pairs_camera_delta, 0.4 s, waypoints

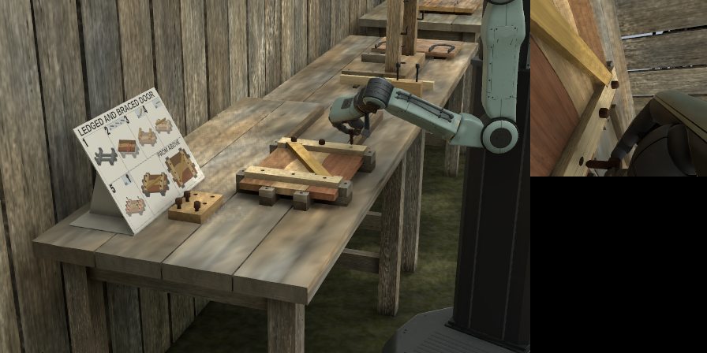R 257 -137 2436, 31 42 85, -88 -22 43, 1, tips 19 43 148, 21 73 150, 8 54 76, -13 51 68. Base. Camera 870, -1 -93 -36

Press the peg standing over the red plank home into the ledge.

position x=+0 y=+7 z=+3 rotation rx=+0.0 ry=-0.7 rz=+2.0 grip=-1 thumb thumb_x=+4 thumb_y=+23 thumb_z=-8 index index_x=+4 index_y=-22 index_z=-8 middle middle_x=+0 middle_y=+0 middle_z=+0 ring ring_x=+0 ring_y=+0 ring_z=+0 | base forward=+0 left=+0 turn_left=+0.0
